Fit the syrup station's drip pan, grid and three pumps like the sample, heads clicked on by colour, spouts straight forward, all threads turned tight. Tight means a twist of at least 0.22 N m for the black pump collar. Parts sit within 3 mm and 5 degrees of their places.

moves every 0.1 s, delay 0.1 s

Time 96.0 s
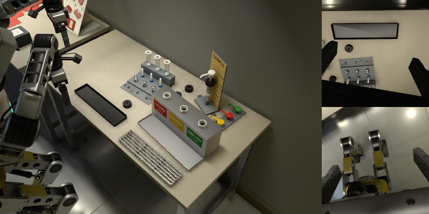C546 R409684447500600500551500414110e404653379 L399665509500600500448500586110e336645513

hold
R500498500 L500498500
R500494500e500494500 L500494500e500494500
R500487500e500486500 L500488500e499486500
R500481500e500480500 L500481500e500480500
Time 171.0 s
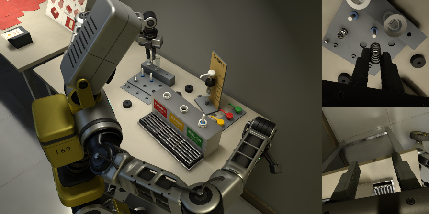C546 R568707377500600500424500435049e522650322 L489722558501600500596499471017e418665541

L516491518500504500500
L510498511501502500500
L504500506501501500500
hold
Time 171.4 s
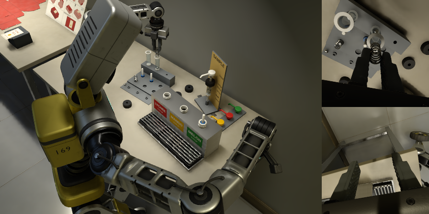C546 R568707377500600500424500435049e522650322 L495717566500600500594500465017e427663541

hold
hold
L500508499
L500516498
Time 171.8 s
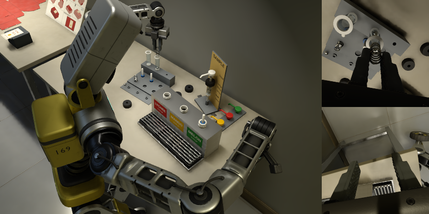C546 R568707377500600500424500435049e522650322 L496717566501600500594500465017e428663541

L499521499
L499521500
L500517500
L501511500
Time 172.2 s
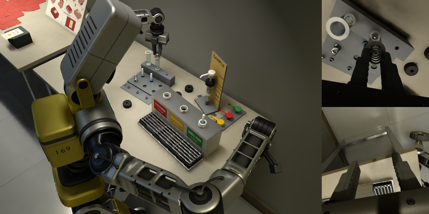C546 R568707377500600500424500435049e522650322 L495726566500600500594500465017e427666541

L500505499
L500502500500500500510
hold
hold
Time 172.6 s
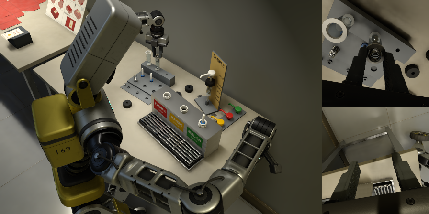C546 R568707377500600500424500435049e522650322 L495728566500600500594500465027e428667541

hold
L500499499
L498493497e497495500
L494489493500500500496e490493500
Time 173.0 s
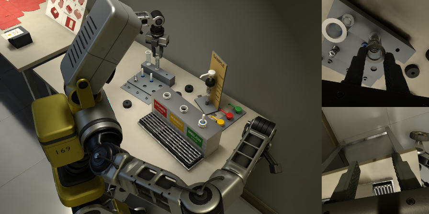C546 R568707377500600500424500435049e522650322 L495728565500600500594500465027e428667541

L487495485
L481507479
L484521482
L490531489
